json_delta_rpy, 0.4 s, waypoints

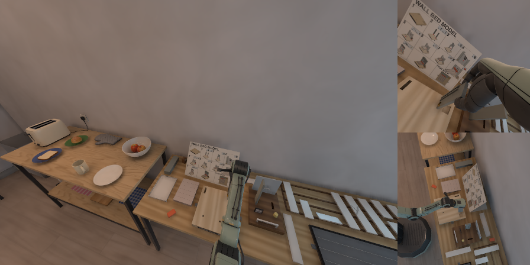R 694 145 246, 1 0 -100, 97 22 1, 26, tips 20 25 148, 21 86 150, 8 54 76, -14 52 67. Base. Head 31 33. Camera 107 46 957, 72 43 -55, 51 -86 0

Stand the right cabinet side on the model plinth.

{"arm": {"position": {"x": 0.5, "y": 0.1, "z": -8.2}, "rotation": {"roll": 0.0, "pitch": -0.1, "yaw": 0.0}, "grip": 0.09, "thumb": {"thumb_x": 2.5, "thumb_y": 25.1, "thumb_z": -6.0}, "index": {"index_x": 3.2, "index_y": -24.6, "index_z": -6.9}, "middle": {"middle_x": 0.0, "middle_y": -0.8, "middle_z": 0.7}, "ring": {"ring_x": 0.0, "ring_y": -0.4, "ring_z": -0.1}}, "base": {"forward": 0.2, "left": 0.0, "turn_left": 0.0}, "head": {"pan": 0.0, "tilt": 0.1}}
